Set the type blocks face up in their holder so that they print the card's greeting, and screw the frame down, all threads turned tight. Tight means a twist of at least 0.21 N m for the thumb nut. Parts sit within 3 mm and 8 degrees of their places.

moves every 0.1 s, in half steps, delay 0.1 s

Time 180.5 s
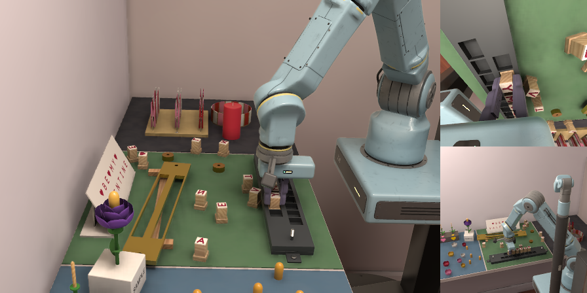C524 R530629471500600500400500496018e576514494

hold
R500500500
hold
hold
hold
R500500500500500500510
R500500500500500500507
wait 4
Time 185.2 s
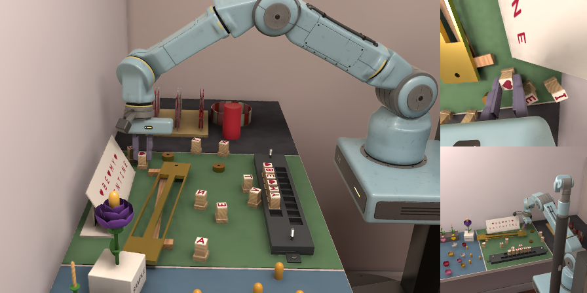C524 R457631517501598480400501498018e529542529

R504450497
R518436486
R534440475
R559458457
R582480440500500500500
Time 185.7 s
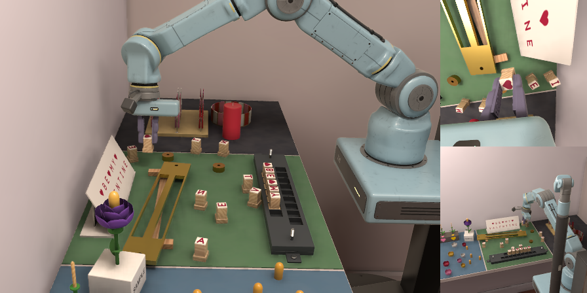C524 R462617513501598480400500498018e535533527

R592492430
R596498429
R598500429500498500500
R598500429
R596500429
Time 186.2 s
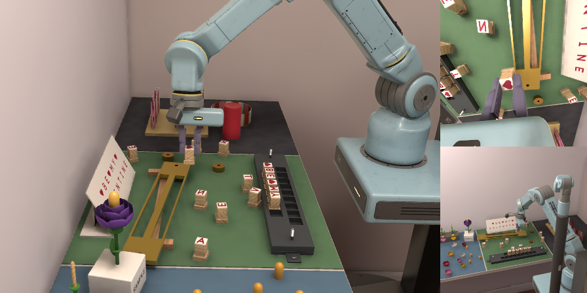C524 R488615493500598481400499497018e552518518

R594500430
R596500429500498498500
R596500429
R594500432
R592504432
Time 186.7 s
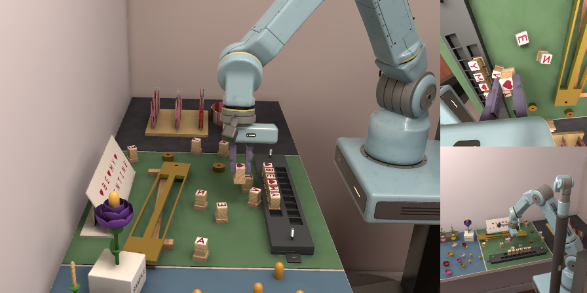C524 R515615474501598481400500496018e568510509

R575516446
R554530462
R531538481
R509536496
R500526500
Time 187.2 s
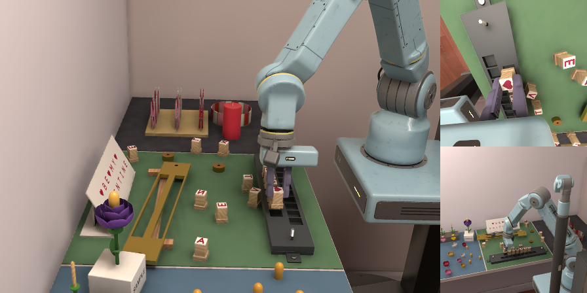C524 R530622463501598481400500496018e575509502

R498512500
R500506502
hold
R500500500
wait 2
R500502500
R500504502
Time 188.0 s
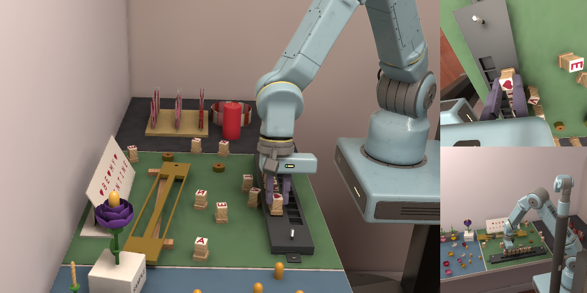C524 R530625463501598481400500496018e573511501

R500508502
R500510502
R500512500
R500512500
R500510500
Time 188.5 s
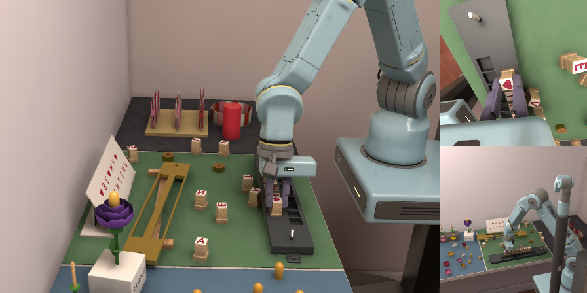C524 R530627464501598481400500496018e572512501

R500506500
hold
hold
R500500500
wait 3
R500500500500500500510
R500500500500500500507
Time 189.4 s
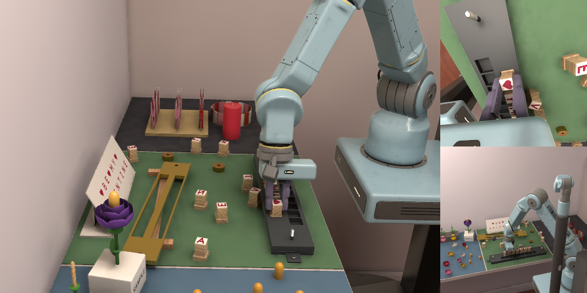C524 R530628464501598481400500496018e571512500

hold
hold
R500496500
R498478500
R496462503500492500500
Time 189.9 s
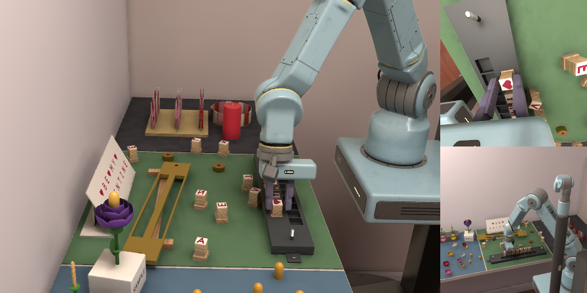C524 R530628464501598481400500496025e571512501

R492460510504470501500
R483470518511448502503
R479484525513428505500
R477494529514414507500
R476500531515408511500
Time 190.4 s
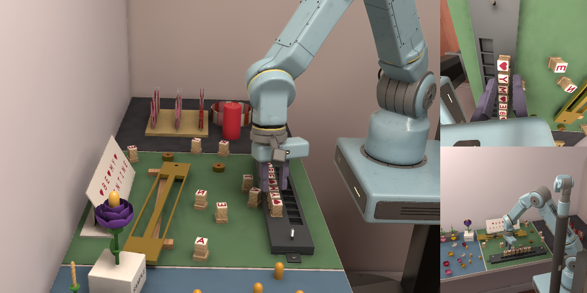C524 R527620467505599488408500460028e572510505

R480506531513416512500
R483512526510436510500
R486516521506460507500
R492514512503484504500
R499510504500496500500
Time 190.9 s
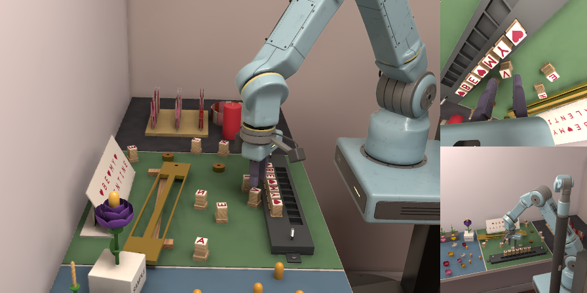C524 R522622475500600500453500411028e568511507

R500506500500500500500
hold
hold
R500502500
R502518500500498500500
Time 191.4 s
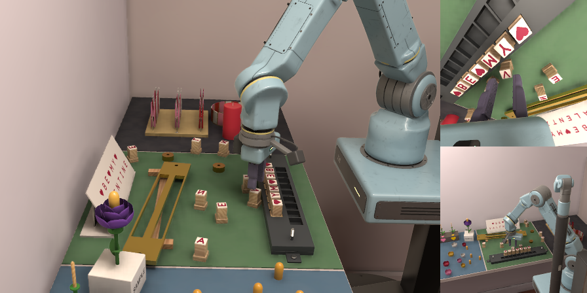C524 R521623476500600500455500411028e567511507

R502536500
R501534504
R503522505
R503508504
hold
